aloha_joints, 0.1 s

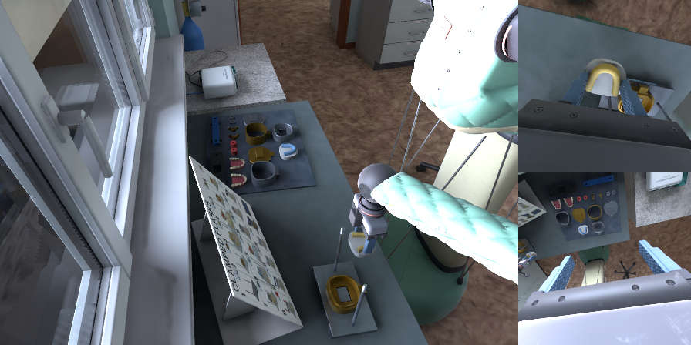R joints 100 60 -68 114 108 -115 59, 633 -333 610, 0 0 -100, 0 -100 0, 110. L joints 62 74 -93 137 63 -76 65, 466 324 99, 0 0 -100, 3 100 0, 55. Torso joints 764. Camera 792 831 882, -9 -72 -69, -99 17 -4
[1.090, 1.289, -1.617, 2.384, 1.094, -1.322, 1.126, 0.50, 1.739, 1.055, -1.183, 1.991, 1.884, -2.011, 1.023, 1.00, 0.764]

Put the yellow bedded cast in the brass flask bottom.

[1.078, 1.396, -1.605, 2.361, 1.121, -1.277, 1.003, 0.41, 1.739, 1.054, -1.183, 1.990, 1.883, -2.011, 1.023, 1.00, 0.764]
